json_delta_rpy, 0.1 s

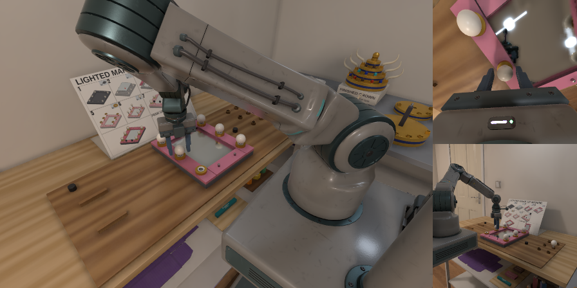R 501 24 71, 1 0 -100, -52 -85 -1, 48. Base. Camera 19 410 534, 52 -62 -59, -77 -64 0

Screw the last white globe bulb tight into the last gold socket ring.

{"arm": {"position": {"x": 0.0, "y": 0.0, "z": 8.0}}}
